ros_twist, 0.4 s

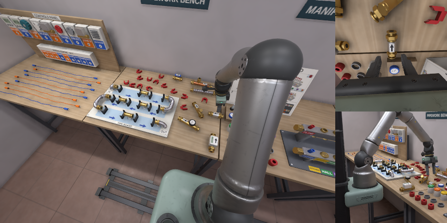R 549 1 102, 0 -20 -98, 100 5 -1, 47. Base. Camera 3 170 709, 57 16 -81, 27 -96 0

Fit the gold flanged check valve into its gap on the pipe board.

twist: {linear: {x: 0.006, y: -0.011, z: -0.007}, angular: {x: -0.01, y: -0.01, z: -0.10}}
gripper: {position: 0.047}
cmd_vel: {linear: {x: 0.000, y: 0.000}, angular: {z: 0.000}}
